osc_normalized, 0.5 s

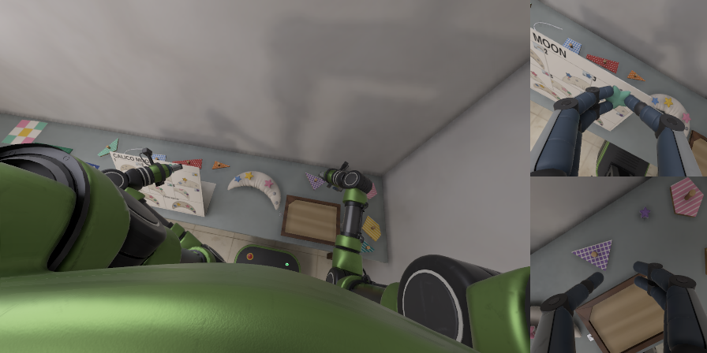R 517 -220 153, 28 -13 -95, -43 -90 0, 41, tips 0 -30 145, 12 28 147, -12 29 147. L 367 434 333, 57 15 -81, 40 -91 11, 14, tips 0 16 145, 12 -15 146, -12 -14 146. Base. Head 11 64. Camera 93 15 985, 43 8 -90, 19 -98 0

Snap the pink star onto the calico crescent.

[0.000, -0.005, -0.001, 0.001, 0.000, 0.000, 0.34, 0.000, 0.000, 0.000, 0.000, 0.000, 0.000, 0.000, 0.000, 0.000, 0.000, -0.005, 0.002, 0.004, 0.000, 0.000, 1.00, 0.000, 0.000, 0.000, 0.000, -0.007, 0.006, 0.000, 0.000, 0.000, -0.097, -0.428, -0.006, 0.000, 0.000]
